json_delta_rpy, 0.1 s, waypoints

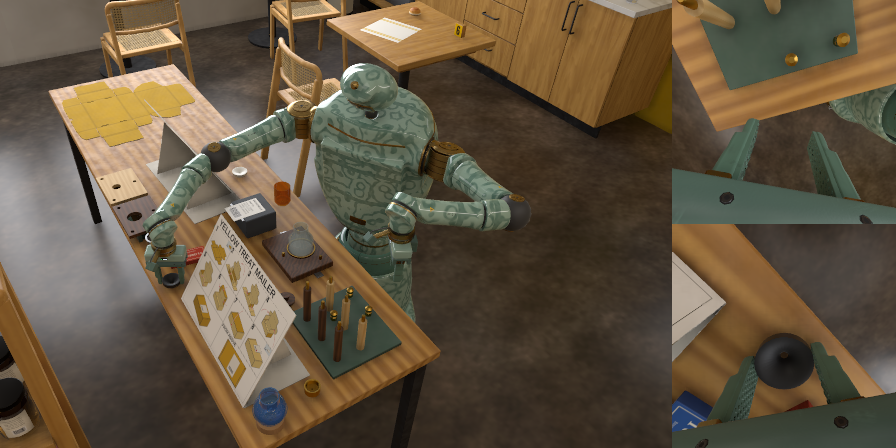R 664 -381 22, 0 0 -100, 48 -88 0, 53. L 466 245 192, -1 1 -100, -87 -50 0, 50. Base. Camera 1548 557 1292, -69 -32 -65, -45 89 4

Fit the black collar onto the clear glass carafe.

{"right": {"position": {"x": -40.3, "y": 13.4, "z": 70.0}, "rotation": {"roll": 0.0, "pitch": -0.1, "yaw": -5.8}, "grip": 0.43}, "left": {"position": {"x": 0.3, "y": 0.4, "z": -0.1}}, "base": {"forward": 0.2, "left": -0.1, "turn_left": 0.0}}
